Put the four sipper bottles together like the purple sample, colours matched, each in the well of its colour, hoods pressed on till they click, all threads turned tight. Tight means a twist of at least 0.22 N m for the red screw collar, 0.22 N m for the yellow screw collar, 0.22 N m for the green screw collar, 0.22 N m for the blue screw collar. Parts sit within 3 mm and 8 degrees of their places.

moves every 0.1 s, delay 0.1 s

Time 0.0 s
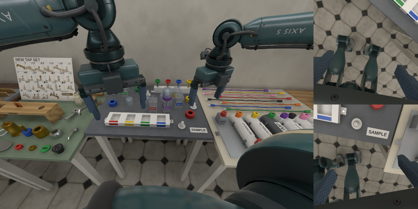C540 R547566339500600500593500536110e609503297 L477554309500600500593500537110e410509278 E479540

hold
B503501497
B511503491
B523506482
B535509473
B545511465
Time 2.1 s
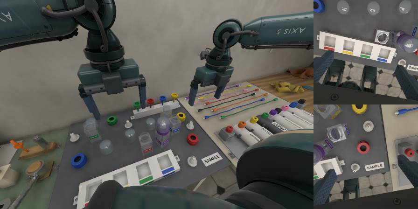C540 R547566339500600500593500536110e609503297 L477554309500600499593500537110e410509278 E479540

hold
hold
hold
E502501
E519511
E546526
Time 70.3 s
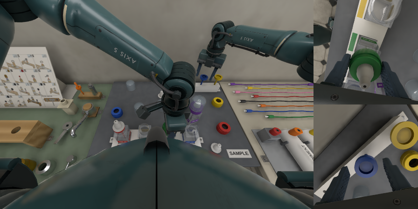C552 R566596376500600500587500450061e597532308 L512593298500600500501500600054e447503310 E500552

L501501501500556500500
L501501501500555500500
L501501501501555500500
L500501501501555499500e495510504
L501501501501555499500
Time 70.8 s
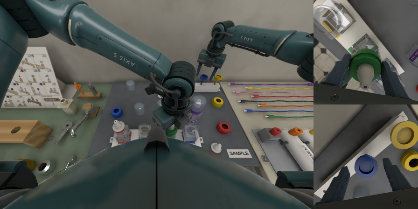C552 R566596376500600500587500451061e597532308 L512593298499600499586501552054e445510313 E500552

L501500501501555499500
L501500501501552500500e498507502
L501500501501537499500
L501500500500520499500
L501500500500510499500
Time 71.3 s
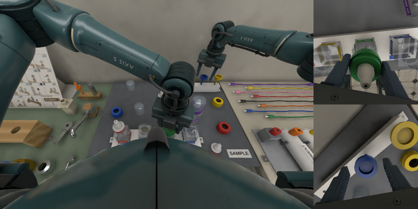C552 R566596376501600500587500451061e596532308 L512593298499600500593500464054e443514314 E500552

L501500500500507500500
L501500500500507499500
L501500500500507499500
L501500500500507499500
L501500500500508499500
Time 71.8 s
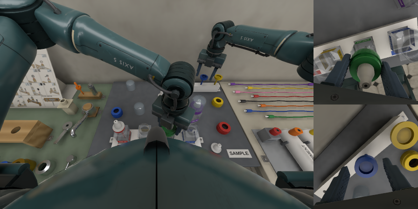C552 R566596376501600500587500451061e597532308 L512593298499600500587500450054e443515314 E500552

L501500500500508499500
L501500500500507499500
L501500499500506499500
L500500500500499500500
hold
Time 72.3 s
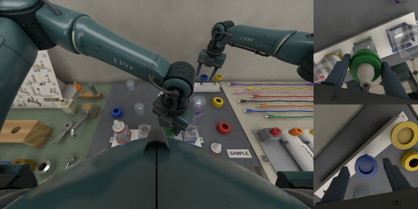C552 R566596376500600500587500451061e597532308 L512593298500600500581500442054e443515315 E500552

hold
hold
hold
R500500500500500500471 L500500500500500500512
hold
hold
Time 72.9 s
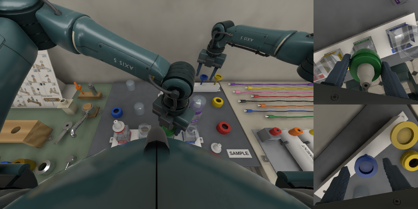C552 R565596376500600500587500451056e596532308 L512594298500600500582500443054e443516315 E500552

hold
hold
hold
R500497500 L500497500
R500488500 L500487500
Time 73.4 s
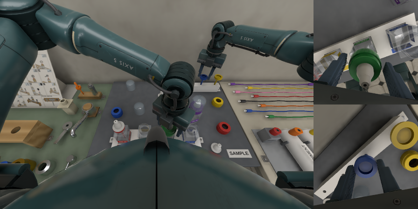C552 R566596376501600500587500450039e596532308 L512593298500600500582500443065e443516315 E500552

R500476500 L499476500500498500500
R499461498500498500500 L497463502500494500500
R497453493500496500500 L494459506500489500509
R493454482500493500500 L488468514500485500500
R489461471500491500500 L480484523500483500500e476491493
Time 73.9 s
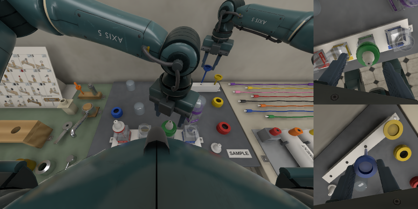C552 R564578374500600501589500454039e597526307 L510577300500600500588500453070e439509312 E500552

R485466463499491500500 L473501531500482500500e471500495
R483469458499493500500 L469514535500482500500e470508497
R483472456499493500500 L468523537500483500500
R483474455499493500500 L469528537500483500500
R482476454499494500500e510485486 L469532535500484500500
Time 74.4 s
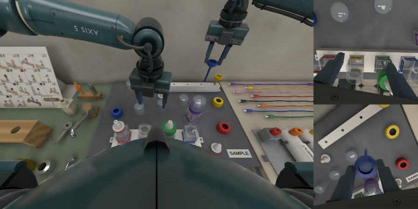C552 R556561353501600501595500468039e606517299 L495582318500600500599500484074e424510310 E500552

R481478453499494500500 L470534534500483500500
R480480452499494500500 L471535533501481500500
R480483451499494500500 L475532529501481501500
R480487450499494500500 L483522519501483501500
R480491449499493500500e501489493 L491511510501486500500
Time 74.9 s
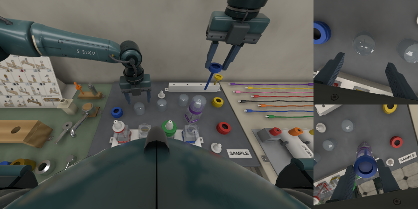C552 R546550328501600501598499479039e610511293 L480600334499600499598501517074e414521310 E500552

R480498448499492501500e500491495 L496504504
R480506450499492501500e498493498 L499501501500498500500
R482519458499492500500 L501500500
R486531467499492500500
R491542479499492501500
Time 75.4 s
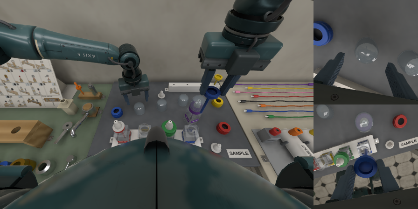C552 R536554303501600501600499494039e610507291 L479602336500600500596500527074e413522310 E500552

R495549489499494501500e499519510
R498553496e500521510
R499550499e501521509
R500539500
R500525500
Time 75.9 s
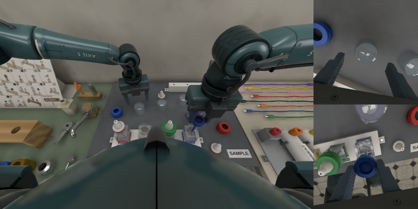C552 R535580299501600500600499500039e609516296 L479601336500600500596500527074e413522310 E500552

R500511500
R500503500
hold
hold
R499504500 L500508501
R499509499 L501517501
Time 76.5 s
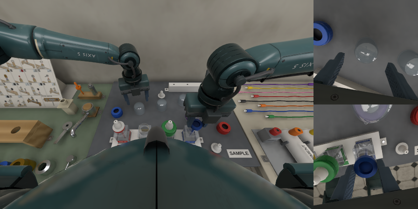C552 R535584299501600500600499500039e609520298 L479602336500600500596500527074e413522310 E500552

R499514499 L501529500e507512505
R500517500 L500536501
R500514500 L500533500
R500509500 L500523500
L500511501
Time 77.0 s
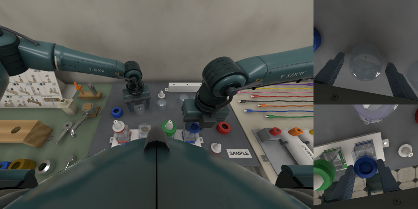C551 R534590299501600500600499500039e608523299 L479617336499600500596501527074e416529312 E500552

L500504501
hold
hold
R500500501500500500500
hold
hold
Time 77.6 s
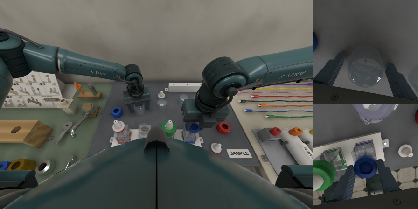C552 R534590299501600501600499500039e608523299 L479619336500600500596501527074e417531312 E500552

hold
R500500500500500500513 L500500500500500500473
hold
hold
hold
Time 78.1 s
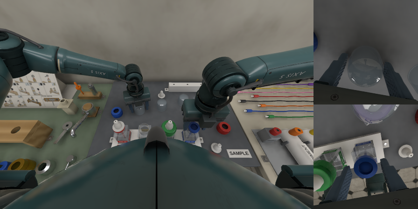C552 R534590299501600501600499500052e608523299 L479619336500600500596500527059e417531312 E500552

hold
hold
L500500500
R500495499 L500492500
R500489499499500500493 L500482499500501500500
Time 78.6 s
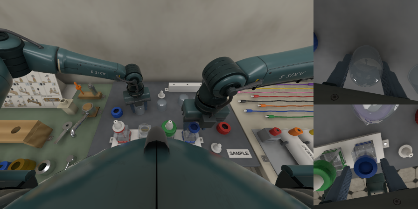C552 R534590299501600501600499500052e608523299 L479618336499600500596501527050e417531312 E500552

R504482497498504501500 L504468494500503500500
R510477496495510501500 L510457488500504500500
R523485493494514500500 L517453481500505500500
R534499490493516501500 L521455476500505500500
R541513488492516501500 L524459472499505500500e512474498
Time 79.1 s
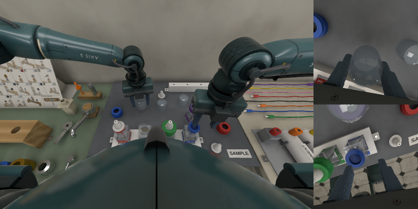C552 R541582297499600494599500485045e614521293 L484599330500600500598500520050e416522310 E500552

R542522487492516502500 L526462470499504500500
R539530488493515502500 L527465468500504500500
R534535489494515502500 L529468466500505500500
R523533493494513502500 L530471464499505500500
R512525496496511502500 L531475463499505500500
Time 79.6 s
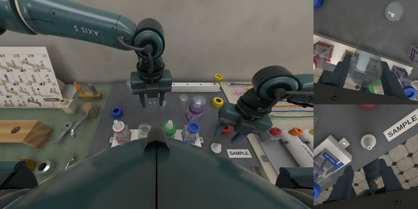C552 R561597290491598481590500457045e632533268 L499579313500600500599500512050e425509310 E500552

R504515499498506501500 L529483465500505500500
L526492469500506500500e528489499
L518503479499506499500e520496500
R500499500 L509512490499504499500
L503512497500502500500
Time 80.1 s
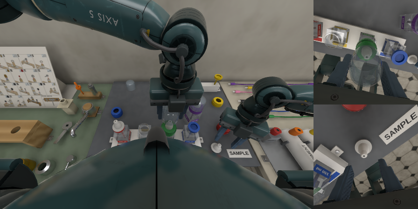C552 R563602290488597479587500451045e633536263 L511574298500600500600500502050e439503310 E500552

L501506499500501500500
hold
hold
R499506500e498498503 L499507501
R498514500e498499506 L499515501
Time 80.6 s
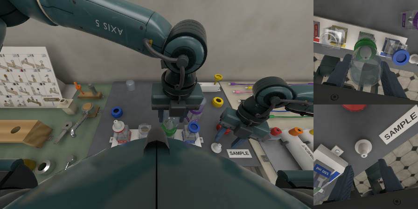C552 R563602290488597479587500451045e633536263 L512577298500600500600500501050e441504310 E500552

R498524500 L499517501
R499530500 L499514500
R500526500 L500512500
R500518500 L500512500
R500509500 L500510500
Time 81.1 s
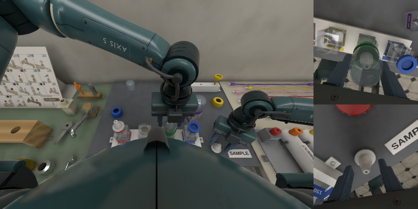C552 R563614290488597479587500451045e632538267 L511585298500600500600500501050e441508312 E500552

L500507500
L500505500
hold
hold
hold
L499501500
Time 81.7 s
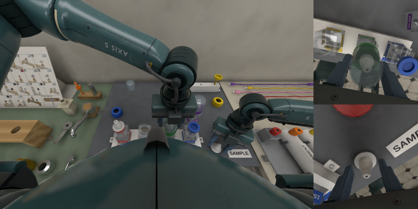C551 R563616290489597479587500451045e632539268 L512586298501600500600499501051e442509312 E500552

L499498500
L500497500
hold
L501501500
L501504500
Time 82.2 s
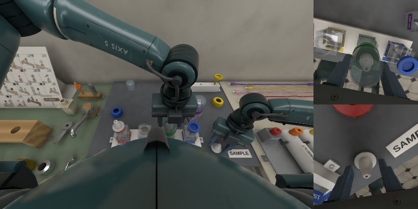C552 R563616290489597479587500451045e632539267 L512585298500600500600500501050e442508312 E500552

L500505500
L500505500
hold
hold
L500501500
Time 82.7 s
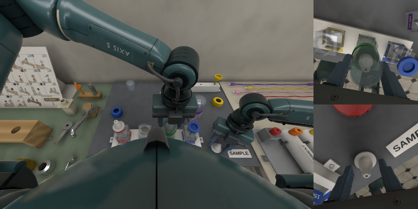C551 R563616290488597479587500451045e632539268 L512586298499600500600501501050e442509313 E500552

L500497500
L499497500
hold
L499501500
L500503500
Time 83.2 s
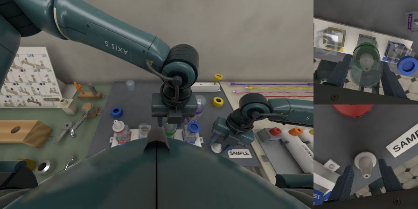C552 R563616290489597479587500451045e632539267 L511585298500600500600500501050e442508312 E500552

L500505500
L500505500
hold
L499505500
hold
hold
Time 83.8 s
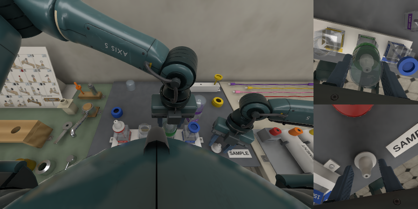C551 R563616290489597479587500451045e632539268 L512586298501600500600499501051e441509313 E500552

L499501500
L499498500
L500497500
L502498500
L501501500
L500503500
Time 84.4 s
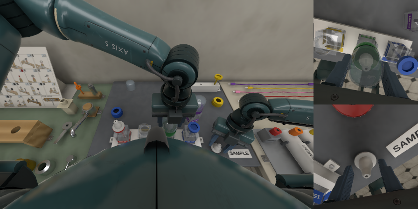C552 R563616290489597479587500451045e632539267 L512585298500600500600500501053e442509312 E500552

L500505500
L500505500
hold
hold
hold
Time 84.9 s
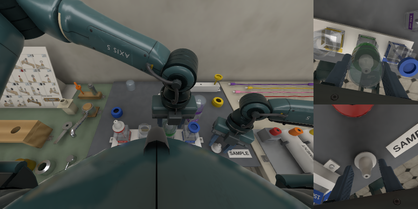C552 R563616290488597479587500451045e632539267 L512587298500600500600500501053e442510313 E500552

hold
L500500500500500500514
hold
hold
hold
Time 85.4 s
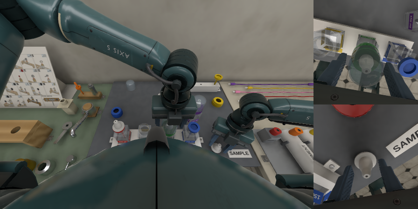C552 R563616290488597479587500451045e632539267 L512587298500600500600500501067e442510313 E500552

L500506500
L500516500
L500523500
L500524501e506509503
L500520501
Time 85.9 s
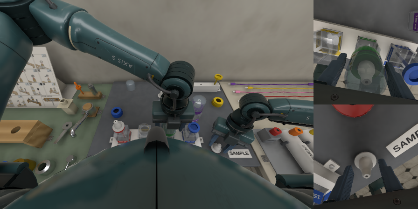C552 R563616290489597479587500451045e632539267 L512594298500600500600500501067e443513314 E500552

L500514500
L500511500
L500511500
L500512500
hold
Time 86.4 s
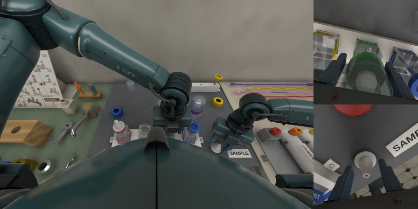C551 R563616290489597480587500451045e632539268 L512599298500600500600500501067e445515315 E500552

hold
R500500501500500500471
hold
hold
hold
hold
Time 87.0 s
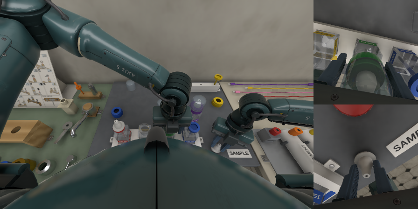C551 R563616290489597480587500451025e632539268 L512599298501600500600499501067e445515315 E500552

hold
L499506500
L499497500
R501495500 L500480500
R500485500500499500500 L500459500
R498472500500497500500 L500448499
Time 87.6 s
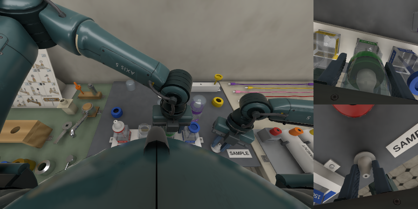C552 R563615290489597479587500451024e632538267 L512596298500600499600500501067e444514314 E500552

R495459501500494500500 L499447499e490473489
R490452503499491500500 L495455502500497500507
R483451505499489500500 L488468506500493500500
R474456508499488500500e483478535 L478484513500490500500
R466463510500487500500e474474544 L468499519500490500500
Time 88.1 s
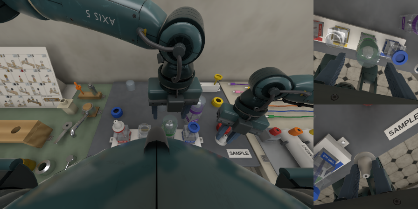C551 R558594291491597478592500462024e631532271 L509572299500600500600500505074e437502309 E500552

R458473512500484500500e465476551 L460511522500491500500
R453483514500482500500e457481553 L456519524500491500500
R459491512499482500500 L456522525500492500500
R474497507500484500500 L456524525500493501500
R488501504500489501500 L457526524500493501500
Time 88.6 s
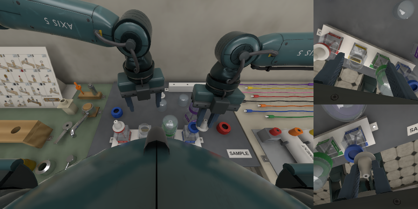C552 R537580297499597476600499491024e612521295 L489577310501600500597499522074e416507306 E500552

L458527523500493501500e468516488
L459528523500493500500e472515487
L459528523500492500500
L459529522501491500500
L461531522501491501500
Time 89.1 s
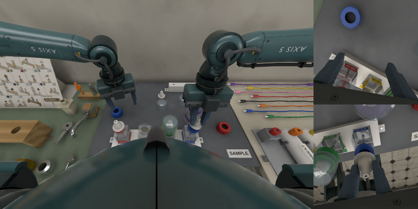C552 R534581298500597476600500500024e608522299 L466592323500600499594500535074e398517299 E500552

L467528518500491501500
L477522513500491500500
L487513507501493500500
L495505503501496500500
hold
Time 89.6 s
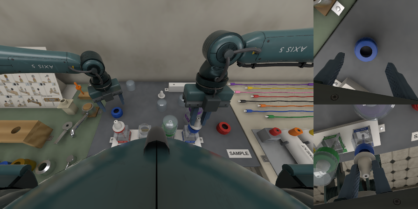C552 R534581298500597476600500500024e608522299 L451605331500600500587500550074e391525295 E500552

L501500500
hold
hold
R500504500 L501506500
R500508500 L501514501
R500510500 L500525501
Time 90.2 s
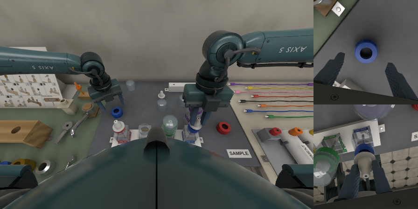C552 R534581298500597476600500500024e608522299 L451606331500600500586500551074e391525295 E500552

R500509500 L500531501e507512508
R500507500 L500527500
R500505500 L501518501500500500500
L500510500
R499501500
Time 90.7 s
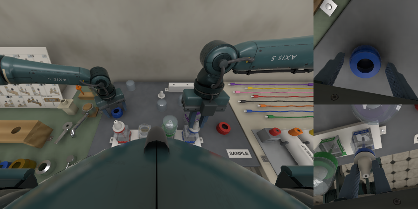C552 R534586298500597476600500500024e608524300 L452619331500600500586500551074e393531298 E500552

hold
R500500500
R500500500500500500514 L500499500500500500471
hold
hold
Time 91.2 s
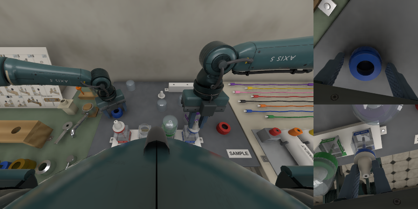C552 R534586298500597476600500500028e608524300 L451620331500600500586500551071e393531298 E500552

hold
hold
hold
R501499500 L500499500
R501491500 L500490500
R500481500 L502478499
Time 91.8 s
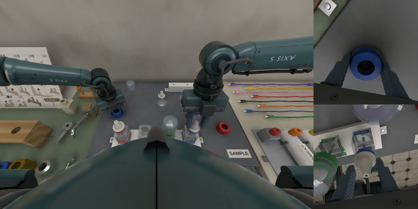C552 R534586298500597476600500500038e608524300 L451620331500600500586500551054e393531298 E500552

R501472502501502500500 L508465496500498500500
R504469507502505500523 L516456493500496500500
R511477518503507500500e509488488 L527455489500496500500e511476504
R518488529504508499500 L535460486500496500500e520476510
R525496538504508499500 L540464484499496500500e525478513
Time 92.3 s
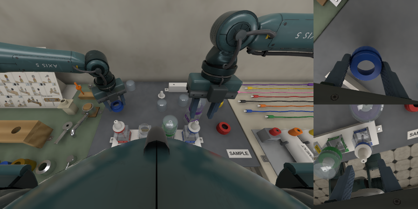C551 R536573302499598479600500494047e610518296 L458601328500600500584500554054e394522297 E500552

R528501543504508500500 L543467482499497500500
R529505544503507500500 L544471481500497500500
R529506544503506499500 L546473481500497500500
R528507544503506499500 L547475481500497499500
R528508544503506499500 L547476481500498499500e541482510
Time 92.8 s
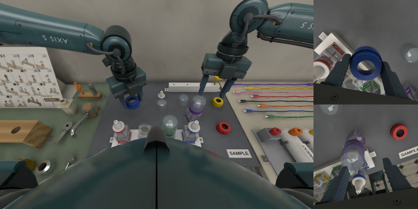C552 R551573324497599485598500481061e616521291 L481584319499600500580500560054e410511305 E500552

R529508545503506499500 L548478480499498499500e543481507
R529509544503506499500 L549480479499497500500
R528510544504505499500e494502507 L549483479500497500500
R528511544504505499500e491501510 L550485479500497499500
R528510545504506499500 L551490479500496499500
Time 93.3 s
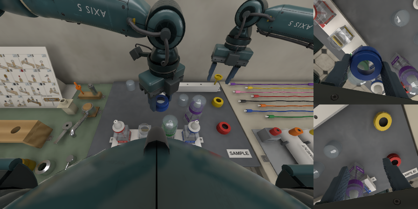C552 R566577347497599490595500470061e614524294 L507572309499600500577501564054e434502309 E500552

R527511545503507499500 L550495479500496499500
R527511544504508498500 L544505482500496499500
R526511542505509498500 L535514485500495499500
R519508532505509498500 L521519491
R511505520504507498500 L509520497500498500500
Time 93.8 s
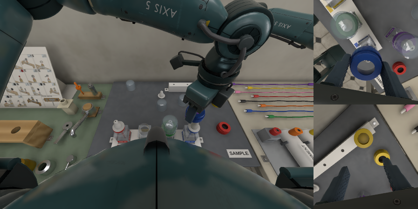C552 R582583370498600496590500457061e606527301 L531572299500600500572500570054e459501308 E500552

R504502510503504498500 L502513500
R501501504
L499500500
hold
R499501500 L500501500
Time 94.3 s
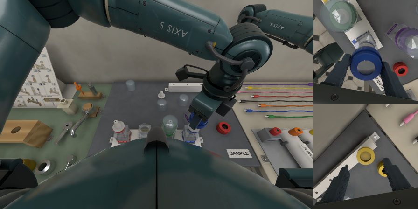C552 R585584376500600500587500451061e604528303 L533577298500600500570500571054e462504308 E500552

R500505500 L501508501
R500511500 L502516501
R500520500 L502520501
R500526501 L501520500e504507502
R500523500 L500520500e504505501
